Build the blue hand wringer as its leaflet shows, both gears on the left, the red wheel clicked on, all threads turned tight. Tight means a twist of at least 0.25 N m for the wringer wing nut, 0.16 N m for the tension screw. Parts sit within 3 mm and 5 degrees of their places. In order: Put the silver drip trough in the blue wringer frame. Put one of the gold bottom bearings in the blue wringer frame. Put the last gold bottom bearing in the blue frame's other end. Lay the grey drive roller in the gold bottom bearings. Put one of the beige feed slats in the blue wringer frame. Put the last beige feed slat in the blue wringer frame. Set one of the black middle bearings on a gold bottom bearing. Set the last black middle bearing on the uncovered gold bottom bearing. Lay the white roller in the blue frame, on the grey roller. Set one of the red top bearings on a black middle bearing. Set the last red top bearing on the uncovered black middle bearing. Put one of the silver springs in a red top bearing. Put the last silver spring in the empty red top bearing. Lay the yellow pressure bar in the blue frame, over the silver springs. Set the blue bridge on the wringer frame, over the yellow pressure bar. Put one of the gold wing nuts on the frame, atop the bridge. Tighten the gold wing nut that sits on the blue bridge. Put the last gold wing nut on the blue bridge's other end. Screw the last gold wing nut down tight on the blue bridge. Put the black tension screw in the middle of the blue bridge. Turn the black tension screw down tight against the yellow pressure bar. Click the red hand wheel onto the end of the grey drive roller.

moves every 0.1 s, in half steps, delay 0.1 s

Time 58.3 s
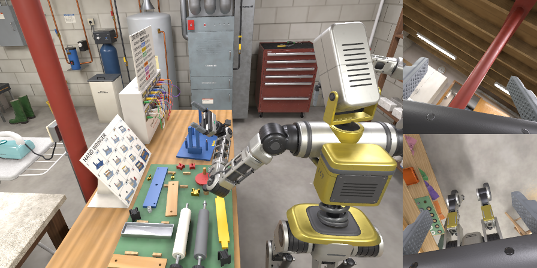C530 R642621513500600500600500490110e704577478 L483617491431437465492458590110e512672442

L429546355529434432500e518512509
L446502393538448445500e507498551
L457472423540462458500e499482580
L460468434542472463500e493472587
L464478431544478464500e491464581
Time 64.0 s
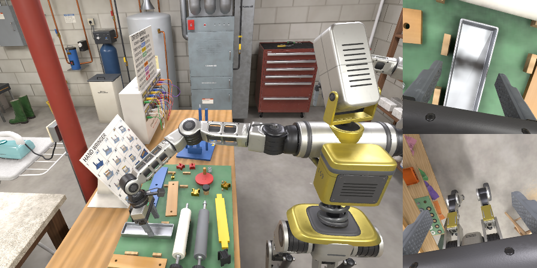C530 R642621513500600500600500490110e704577478 L447696412526597498491500400074e486616454

hold
L501500503
hold
L500500500
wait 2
L500516500501500503500
L499532497
L499536497
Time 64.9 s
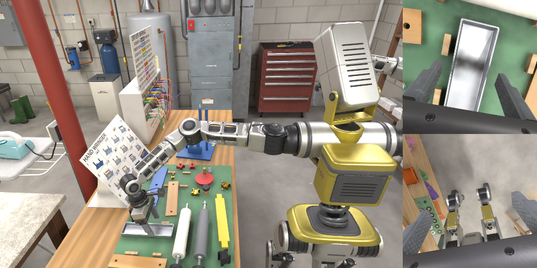C530 R642621513500600500600500490110e704577478 L447697413525597498491500400074e486616454

L498528499
L500516500
hold
hold
hold
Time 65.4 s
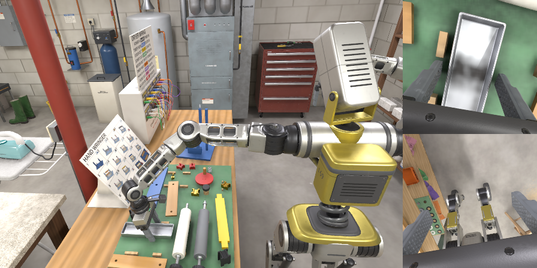C530 R642621513500600500600500490110e704577478 L447703412525597498491500400074e485616450

L500500500500502500470
hold
hold
hold
L499490502
L499474502
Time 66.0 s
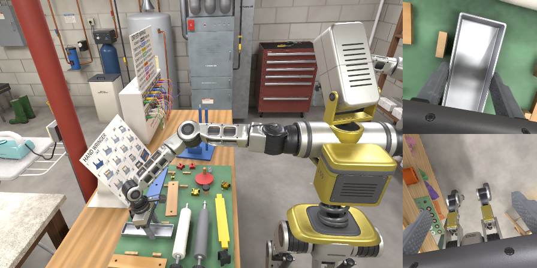C530 R642621513500600500600500490110e704577478 L447703412525597498491500400055e485616450

L502454501500506500500
L504436502500516500500
L506426510500526500500
L510422519500532500500
L515424528499536497500
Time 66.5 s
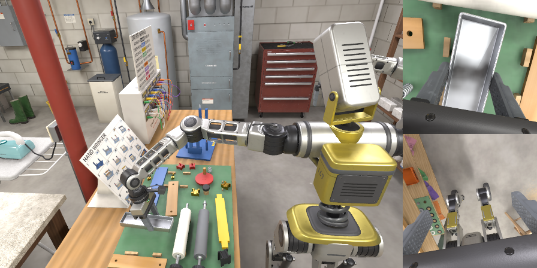C530 R642621513500600500600500490110e704577478 L448690413524597495479500402055e488615459

L518430534499538497500
L521438538500538500500
L523444542500538500500
L524446544501538498500
L523450546501538498500
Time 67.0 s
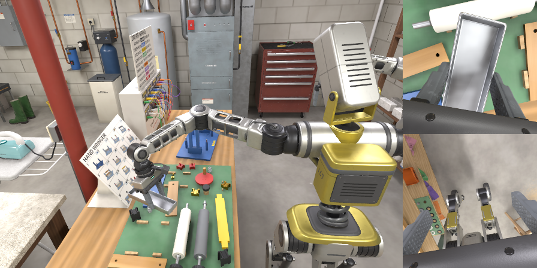C530 R642621513500600500600500490110e704577478 L453672423521597487447500415055e497610476

L523454546500538500500e546476551
L524456549498538499500
L525460551498536499500
L527464552500536500500
L528468555501538498500
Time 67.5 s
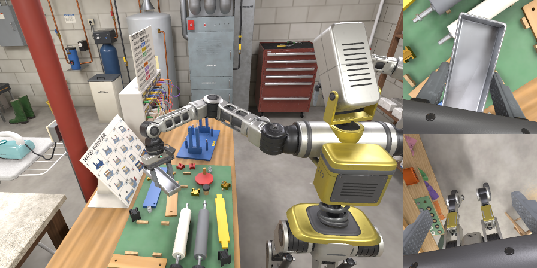C530 R642621513500600500600500490110e704577478 L460659437515597479418500442055e512604492

L529470556501538498500
L528474558500538500500
L529478560500538500500
L530480563500538500500
L532484564500536500500
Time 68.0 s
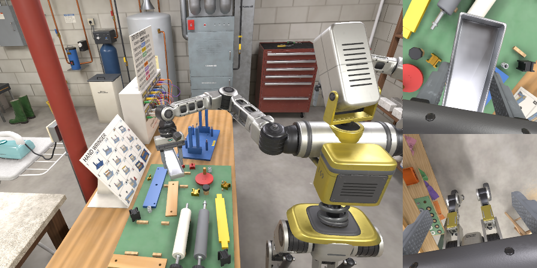C530 R642621513500600500600500490110e704577478 L467652451507597476404500472055e526602500

L533486567500536500500
L534490570501538498500
L533492571501538498500
L535494570500534500500
L531496561500530500500
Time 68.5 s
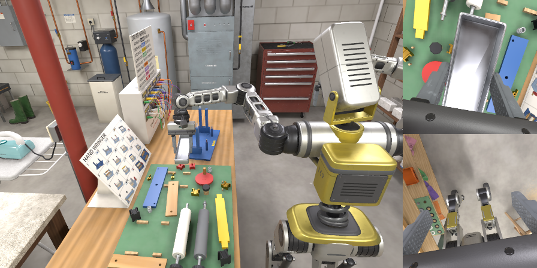C530 R642621513500600500600500490110e704577478 L476649470498597475400500507055e545600506

L524498549501522498500
L514500530501512498500
L505500512500506500500
hold
hold
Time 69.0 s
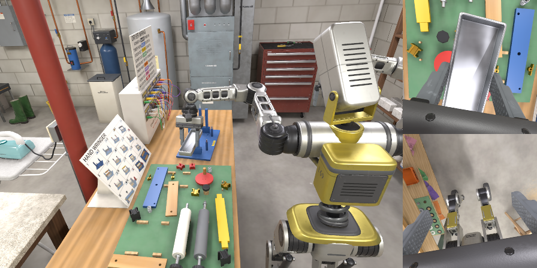C530 R642621513500600500600500490110e704577478 L482648481494597475403501524055e556601507

B503500500
B510500500
B521500500
L500500504 B531500500
B541500500
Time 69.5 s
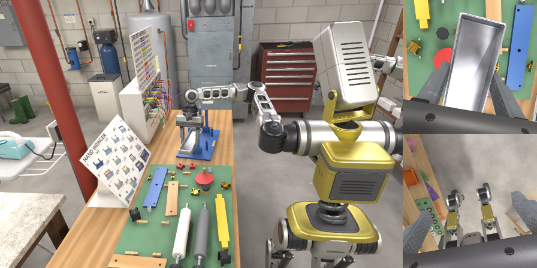C530 R642620518500600500600500490110e705577486 L482648486494597475403500524055e556601515

B549500500
B557500500
B562500501
B565500501
B567500500
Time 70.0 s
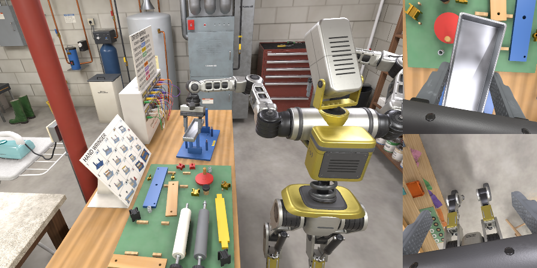C530 R645620544500600500600500490110e707577509 L484648512494597475403500524055e559601539

B568500500
B566500501
B562500501
B557500500
B551500500
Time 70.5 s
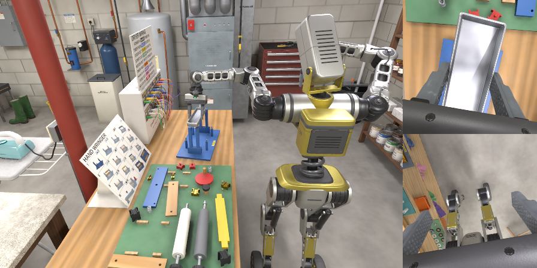C530 R648621583500600500600500491110e711577551 L488648551494597475403500524055e562601580

B543500500
B534500500
B524500500
B513500500
hold
